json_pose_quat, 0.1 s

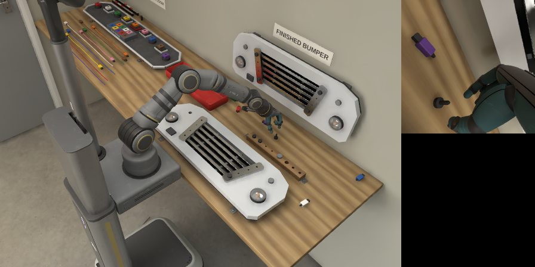R 635 -161 64, -1 -36 -93, 100 1 -2, 21, tips 13 16 104, 13 63 105, 6 37 62. Base. Camera -324 -861 1162, 44 56 -70, 79 -62 0
{"arm": {"position": [0.635, -0.161, 0.064], "rotation": [0.124, 0.692, 0.698, -0.134], "gripper": 0.021, "thumb": [0.013, 0.016, 0.104], "index": [0.013, 0.063, 0.105], "middle": [0.006, 0.037, 0.062]}, "base": [0.000, 0.000, 0.000]}

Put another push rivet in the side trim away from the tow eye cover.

{"arm": {"position": [0.644, -0.164, 0.036], "rotation": [0.248, 0.658, 0.667, -0.246], "thumb": [0.013, 0.016, 0.105], "index": [0.012, 0.063, 0.105]}}
